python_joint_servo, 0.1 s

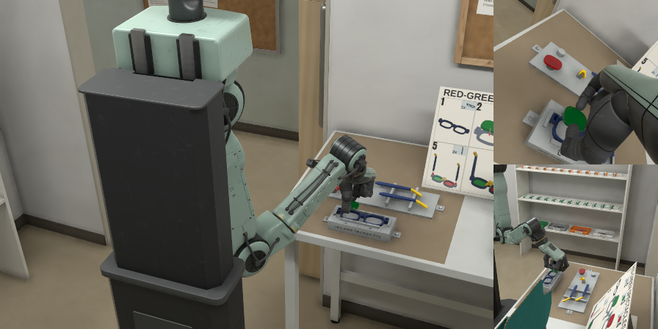R joints 34 3 119 17 -91 -25, 501 -198 54, -4 1 -100, 100 -8 -4, 16, tips 23 31 129, 23 80 131, 8 54 78, -14 51 69. Torso joints 676. Base. Camera -936 -525 1078, 78 35 -52, 38 -92 -4
arm.servo_j([0.600, 0.060, 2.079, 0.292, -1.594, -0.432])
arm.gripper.move(0.016)
arm.move_thumb(0.023, 0.031, 0.129)
arm.move_index(0.023, 0.080, 0.131)
arm.move_middle(0.008, 0.054, 0.078)
arm.move_ring(-0.014, 0.051, 0.069)
torso.move(0.676)
base.move(0.000, 0.000, 0.000)

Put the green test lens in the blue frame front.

arm.servo_j([0.628, 0.034, 2.067, 0.309, -1.576, -0.473])
arm.gripper.move(0.001)
arm.move_thumb(0.022, 0.034, 0.127)
arm.move_index(0.024, 0.075, 0.129)
arm.move_ring(-0.013, 0.051, 0.069)
